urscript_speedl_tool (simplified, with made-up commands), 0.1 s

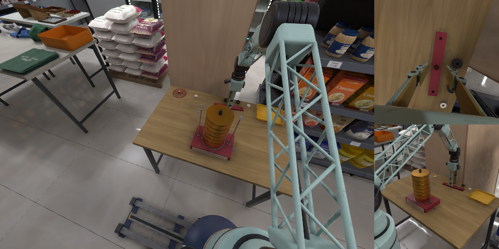R 350 801 853, 0 100 0, 22 0 98, 59. Base. Camera 854, 0 79 62, 100 0 0

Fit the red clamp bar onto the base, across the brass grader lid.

speedl(in_tool([0.002, -0.002, 0.017, 0.00, 0.00, 0.00]), a=5)
rq_move(170)
set_base([0.000, 0.000, 0.00])
